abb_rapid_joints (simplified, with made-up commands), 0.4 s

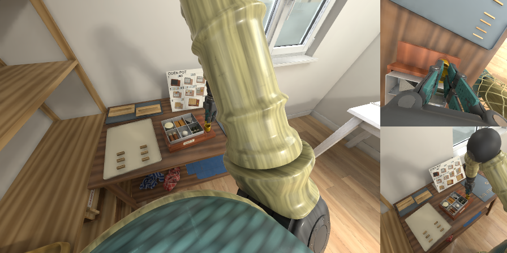R joints 144 -4 -34 126 44 -32 32, 539 -457 129, 0 0 -100, -99 15 0, 13. Torso joints 582. Head -33 46. Camera 118 -44 652, 59 -38 -72, -54 -84 0
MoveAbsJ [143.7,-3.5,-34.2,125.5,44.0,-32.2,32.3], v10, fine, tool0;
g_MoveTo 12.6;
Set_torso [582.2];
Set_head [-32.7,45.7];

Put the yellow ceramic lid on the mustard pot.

MoveAbsJ [142.8,-2.4,-33.5,125.5,44.5,-30.7,31.7], v30, fine, tool0;
g_MoveTo 7.1;
Set_head [-32.5,45.7];
